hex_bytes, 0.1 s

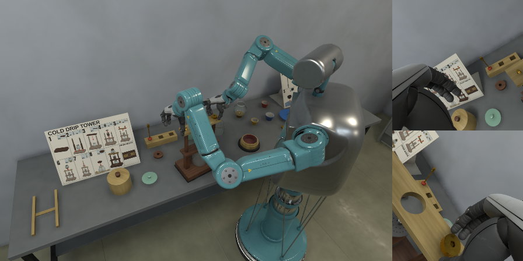R 108 775 1017, 0 100 0, -75 0 67, 40, tips 15 20 124, 21 75 126, 4 75 125. L -75 657 778, 1 100 0, 70 0 -72, 74, tips 15 -2 124, 21 -91 126, 4 -91 125. Base. Camera 1104, 1 65 76, 100 -2 0

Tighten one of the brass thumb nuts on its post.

800800800800800800949800800800800800800800800800800800800800800800390800800800800800800800800800800800800
